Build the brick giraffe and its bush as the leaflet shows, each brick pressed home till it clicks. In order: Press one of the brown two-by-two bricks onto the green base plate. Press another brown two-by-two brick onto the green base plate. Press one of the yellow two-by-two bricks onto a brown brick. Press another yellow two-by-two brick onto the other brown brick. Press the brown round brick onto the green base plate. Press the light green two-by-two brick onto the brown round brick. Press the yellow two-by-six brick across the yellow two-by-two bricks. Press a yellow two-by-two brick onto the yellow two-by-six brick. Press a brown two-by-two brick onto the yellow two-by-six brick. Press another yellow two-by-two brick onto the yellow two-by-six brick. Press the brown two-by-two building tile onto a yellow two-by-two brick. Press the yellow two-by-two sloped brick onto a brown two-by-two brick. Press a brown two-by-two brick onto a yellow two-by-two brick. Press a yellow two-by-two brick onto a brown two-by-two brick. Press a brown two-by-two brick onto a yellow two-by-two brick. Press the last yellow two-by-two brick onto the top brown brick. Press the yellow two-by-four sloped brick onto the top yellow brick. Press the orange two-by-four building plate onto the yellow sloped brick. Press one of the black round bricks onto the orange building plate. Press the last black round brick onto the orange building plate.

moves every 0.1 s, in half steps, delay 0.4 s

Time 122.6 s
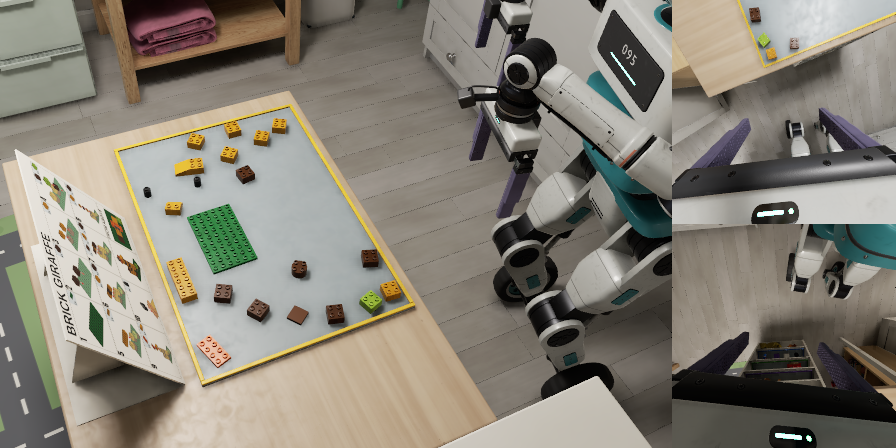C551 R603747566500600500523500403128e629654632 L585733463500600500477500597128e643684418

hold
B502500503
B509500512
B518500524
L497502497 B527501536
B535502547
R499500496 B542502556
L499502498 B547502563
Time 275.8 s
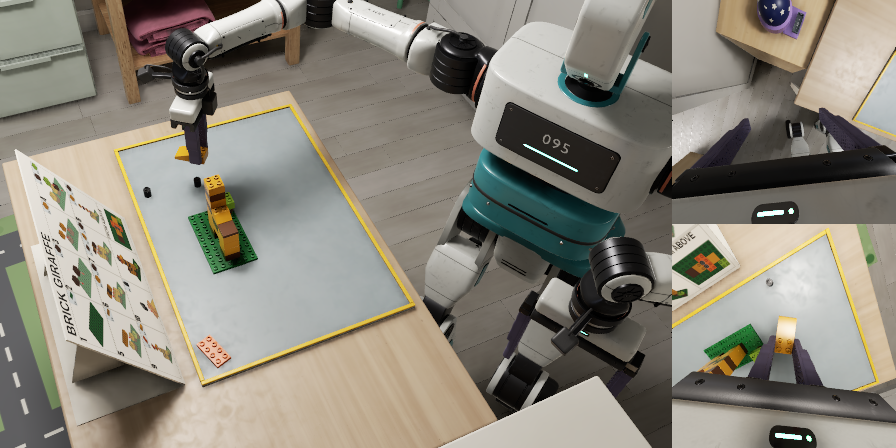C551 R449771510500600499530501595030e506709559 L596733369500600500418500558128e669684373

R526444434499556498500
R522456441500550500500e486482462
R519476454500540500500
R515494466499530498500
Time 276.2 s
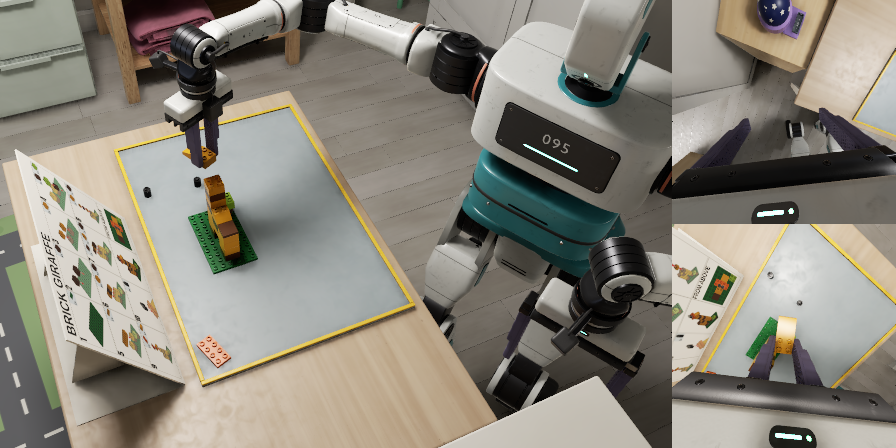C551 R455757494500600500570501571030e502707551 L596733370500600500418500558128e669684373

R507508481499518498500
R501512491
R501508497
hold
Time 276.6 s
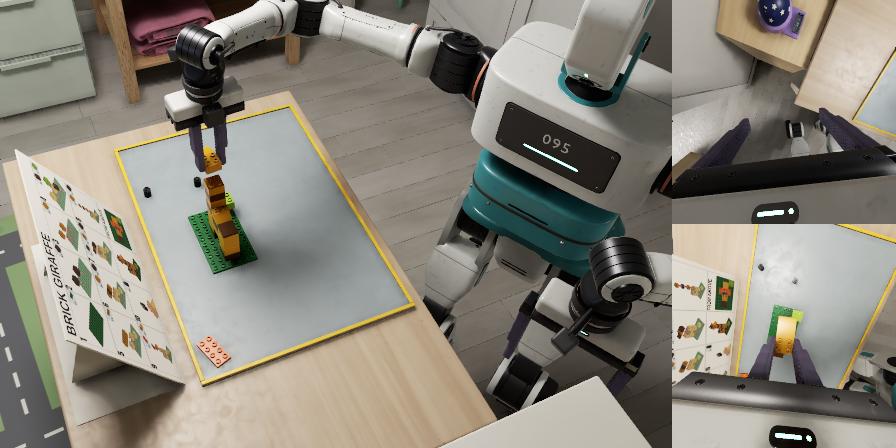C551 R459751483500600500589500547030e499704544 L596733369500600500418500558128e669684373

hold
hold
hold
hold
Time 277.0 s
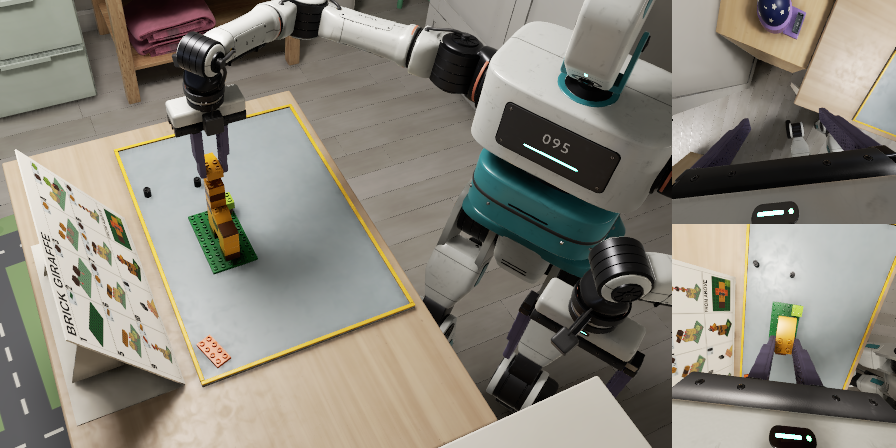C551 R460752482500600500590500544030e499704543 L596733370500600500418500558128e669684373

hold
R500510500
R500522500
R501524502
R500518500
R500516500
R500520500
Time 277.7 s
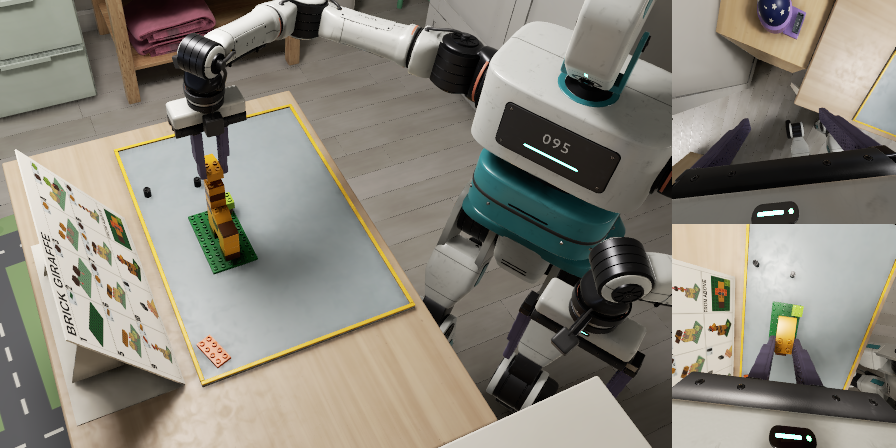C551 R460755482500600500590500544030e499705544 L596733369500600500418500558128e669684373

R500522500
R498528501
R498526501
hold
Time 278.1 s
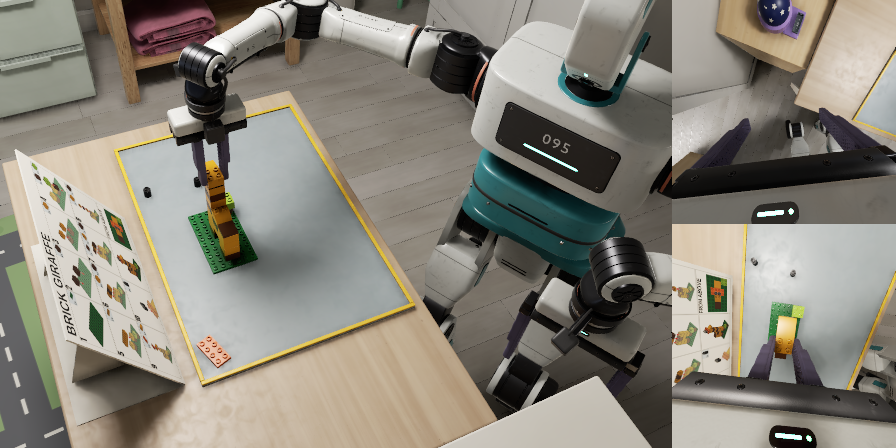C551 R460758482500600499590501544030e499705545 L596733370500600500418500558128e669684373

hold
R500514500
R500502500502502499511
R500500500
R500498500500500500500
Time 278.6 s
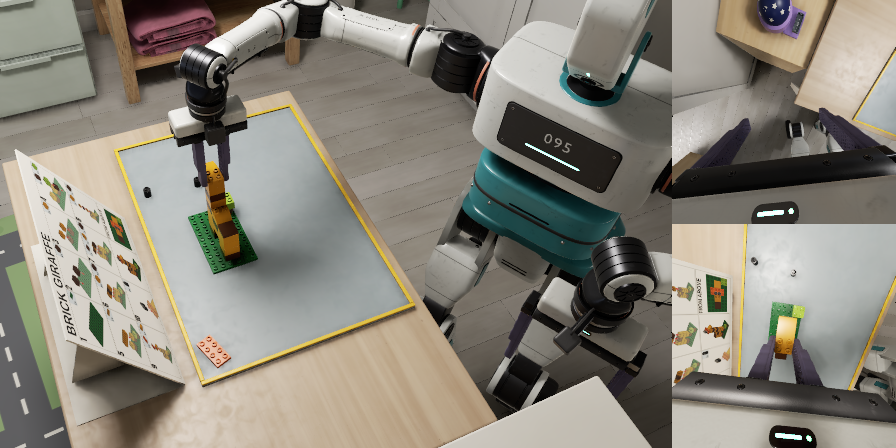C551 R460758482499600499590501544030e499706545 L596733370500600500418500558128e669684373

hold
hold
hold
hold
